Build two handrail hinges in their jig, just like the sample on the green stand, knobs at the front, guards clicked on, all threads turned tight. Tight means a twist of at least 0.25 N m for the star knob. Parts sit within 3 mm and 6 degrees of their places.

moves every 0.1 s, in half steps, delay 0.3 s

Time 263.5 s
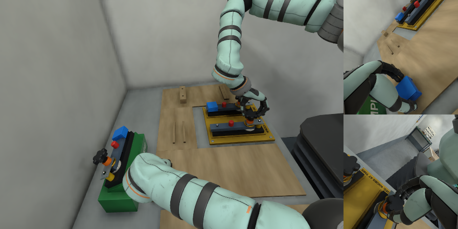C538 R556605376500600500598500480034t513515604i520561605m505561605e555523432 L480621323499600500496500400053t513494605i520428605m505428605e541565266

R500498494500602500500t501518496i499490498m500492497
R500498497500598500500t502521495i498489498m499491497e559486538
R500498497497580500500t502522495m499490497
R500498497499556501500
R500498497500530500500t502519496i499490498m500492498
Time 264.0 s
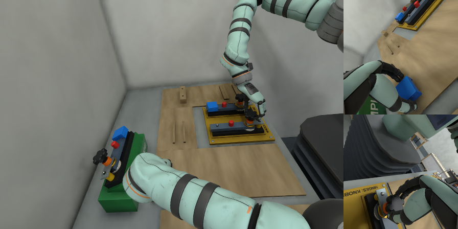C538 R556605375500600501538501408033t513515604i521561605m506561605e572522447 L481621323499600500496500400053t513494605i520428605m505428605e541565266

R501498496500510500500t501514497i500492498m500494498
hold
R501498499500500500500t501517496i499491498m499493498
Rt501515497i499492498m499494498
hold
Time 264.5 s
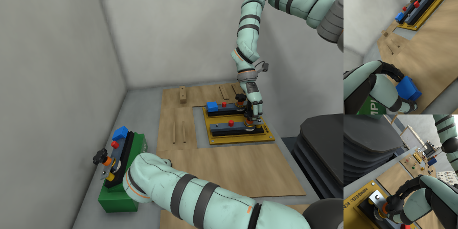C538 R555605375500600500503500400034t513515604i520561605m506561605e579519451 L480621323499600500497500400053t513494605i520428605m505428605e540565266

Rt501512498i499494499m500495499
Rt500504500i500498500m500498500
Rt500499500i500501500m500501500
Rt500499500i500501500
Rt500498500i500502500m500502500
Rt500498500i500502500m500502500
Rt500495500i500506500m500507500
R503496497t500491500i500510500m500510500
Rt500493500m500509500
hold
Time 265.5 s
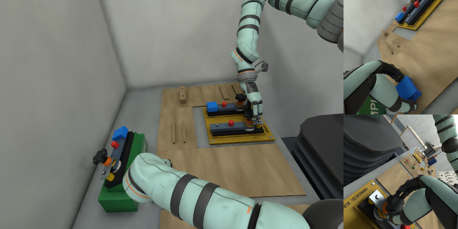C538 R555605375500600500503500400039t513512604i520564605m505563605e579519451 L480621323499600500496500400053t513494605i520428605m505428605e540565266

hold
hold
R503498497500496500500
R503498497500478500500
R503496500500456500500e476508490
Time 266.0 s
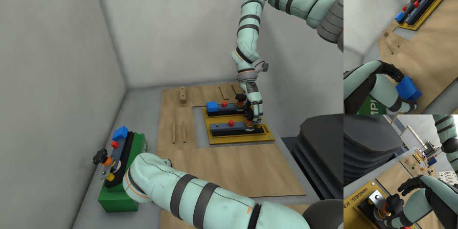C538 R555605375500600500503500400057t513504604i520574605m505574605e580519451 L480621323499600500496500400053t513494605i520428605m505428605e540565266

R504496499500428500500
R504496499500406500500
R503496500500400500500e432516455
R503496500501398501500
R503498500501396501500e433502439
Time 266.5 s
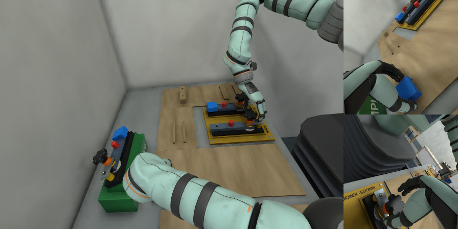C538 R556605375500600500544500410057t513504604i520574605m505574605e575521449 L481621323499600500497500400053t513494605i520428605m505428605e541565266

R503498500501396501500
R501498501501398501500
R501496501501398501500e450500431
R501496501501398501500
R501498501501398501500
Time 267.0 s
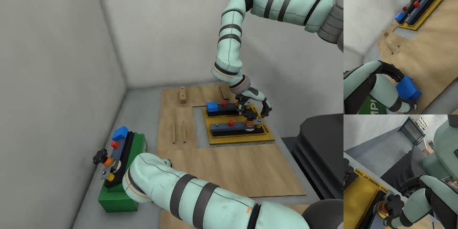C538 R556605376500600499599500487057t513504604i520574605m505574605e558524435 L480621323499600500496500400053t513494605i520428605m505428605e541565266

R499498501501398501500e471496441
R499498501501398501500
R500496500501398501500
R500498500501402501500
R500498500500420500500
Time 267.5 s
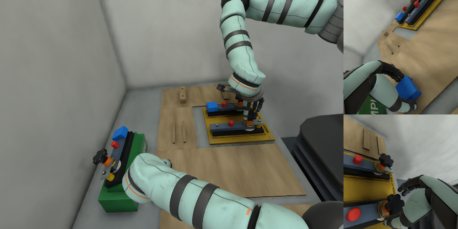C538 R555605376500600499566500575057t513504604i520574605m505574605e547523419 L480621323499600500496500400053t513494605i520428605m505428605e540565265

R501498499500444500500
R503496500500470500500
R503496500
hold
hold
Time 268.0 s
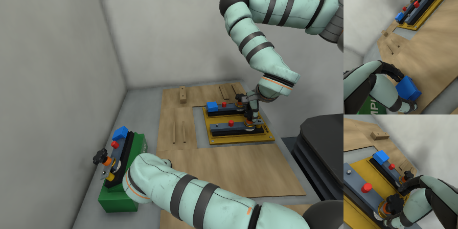C538 R555605376501600500498500600057t513504604i520574605m505574605e544524412 L480621323499600500496500400053t513494605i520428605m505428605e541565266

R503498500499504501500t500504500i500496500m500497500
Rt500506500i500494500m500495500
R503498500500504500500t500506500m500495500
R501498499501506501500t500505500i500495500m500495500
Rt500505500i500495500m500495500
R500498500500504500500i500495500m500495500
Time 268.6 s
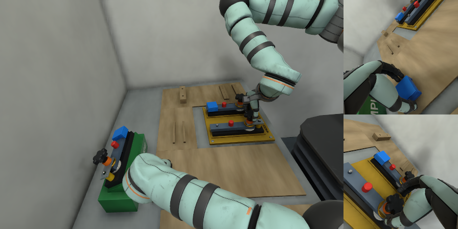C538 R555605376500600499498501600052t513507604i520571605m505572605e544524413 L480621323499600500496500400053t513494605i520428605m505428605e541565266

Rt500504500i500495500m500495500
R503498500t499500500i500495500m500495500
Rt500499500i500500501m500495500
R503498500500504500500t500505500i500498500m500498500
R503498500500522500500t501515497i499494498m500495498
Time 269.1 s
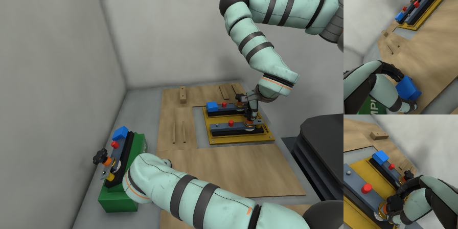C538 R555605376500600500502500600038t513513604i520563605m505564605e544524412 L480621323499600500496500400053t513494605i520428605m505428605e541565266

R504498499500544500500t501519496i499492498m500493497
R504498499500572500500t502517497
R506498500500592500500t502517497i499490499m499491498
R504498499500600500500t502518496i499489498m499490497
R504496499500602500500t502519496
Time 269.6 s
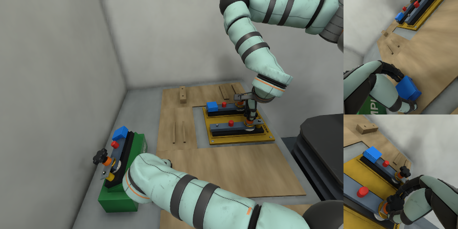C538 R555605376500600500526500597034t512516604i520562605m506562605e544524413 L480621323499600500496500400053t513494605i520428605m505428605e541565266

R504498499500604500500t501521495i499488497m500489497
R503498497499604499500
R503498497499602499500t502522495
R503498497500600500500t502523494i498488497m499489496e543502562
R501498496500602500500t502524493
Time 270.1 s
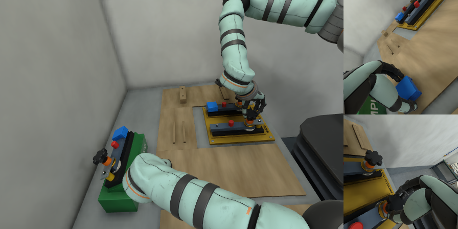C538 R556605376500600500594500533033t513516604i520561605m506561605e549523423 L480621323499600500496500400053t513494605i520428605m505428605e541565266

R501498496500602500500
R501498496500602500500e558494558
R501498496500600500500
R500498494499600501500
R499498496499598501500e555482531
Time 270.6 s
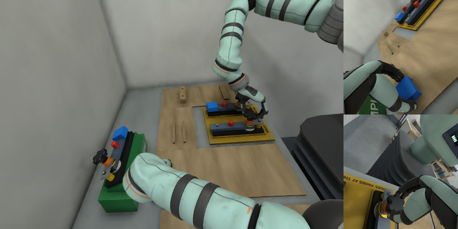C538 R556605375500600500580500440033t512516604i520561605m506561605e562524440 L480621323499600500496500400053t513494605i520428605m505428605e541565266

R500498497500582500500
R500496497500558500500
R500496497499530499500
R501496496500510500500
hold
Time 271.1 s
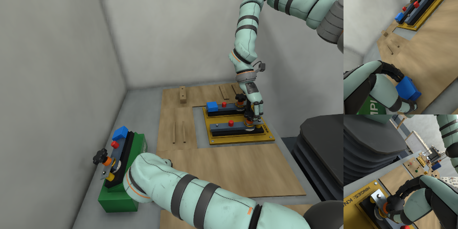C538 R555605375500600500507500400033t512516604i520562605m506561605e578520450 L481621323499600500496500400053t513494605i520428605m505428605e540566265

hold
Rt502518496i499490498m499491498
Rt501506499i500497499m500497499
Rt500499500i500501500m500501500
Rt500499500i500502500
Rt500499500i500502500m500502500
Rt500499500i500502500m500502500
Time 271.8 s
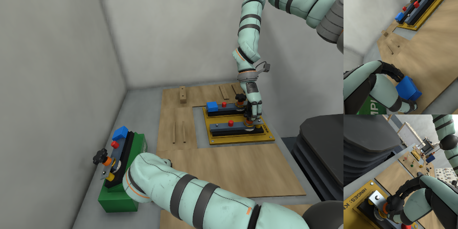C538 R555605375500600500498500400035t513514604i520562605m506562605e579518450 L480621323499600500496500400053t513494605i520428605m505428605e540565265

Rt500495500i500505500m500506500
Rt500490500i500510500m500511500
hold
Rt500495500
Rt500499500
hold
R501498499500496500500
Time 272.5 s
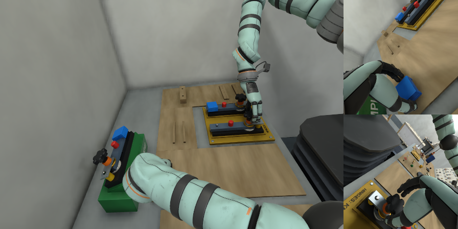C538 R555605375500600500498500400055t512505604i520572605m506572605e579518450 L480621323499600500496500400053t513494605i520428605m505428605e540565265

R503498500500478500500
R504496499500456500500
R504496499500430500500
R504496499500408500500e444520471
R503498500500398500500
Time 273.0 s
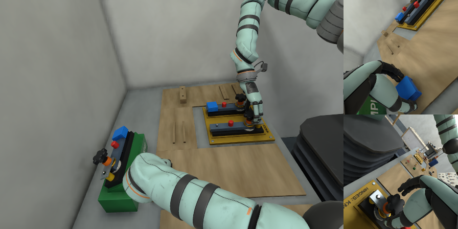C538 R555605375500600500510500400058t512504604i520574605m506574605e579519451 L481621323499600500496500400053t513494605i520428605m505428605e540565265

R503498500500396500500e430510448
R503498500500398500500
R503496500501398501500e436504434
R501496501501398501500
R501496501501398501500e449496430
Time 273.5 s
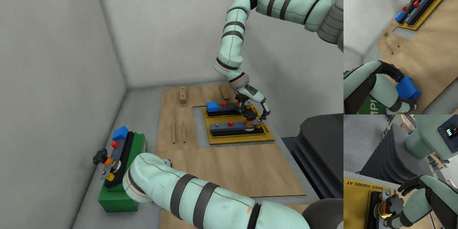C538 R556605375500600499584499445058t512504604i520574605m506574605e565524442 L480621323499600500496500400053t513494605i520428605m505428605e541565266

R501498501501398501500
R501498501501398501500
R500498503501396501500
R499496501501398501500
R500496500501400501500
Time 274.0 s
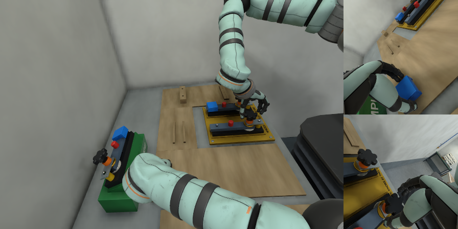C538 R556605376500600499592500539058t512504604i520574605m506574605e551524425 L480621323499600500496500400053t513494605i520428605m505428605e541565266

R500498500501402501500
R500498500500420503500
R500498500499444501500
R503498500500470500500
R503498500
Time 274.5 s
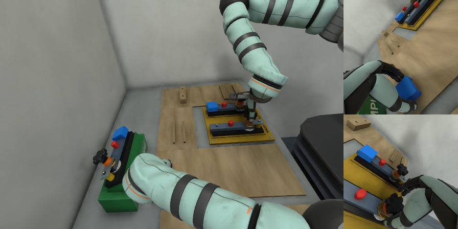C538 R555605376500600500521500598058t512504604i520574605m506574605e545524414 L480621323499600500496500400053t513494605i520428605m505428605e541565266

hold
hold
R503496500500502500500t500503500i500496500m500497500
R503496500500504500500t500506500i500494500m500495500
R500498500500504500500i500494500
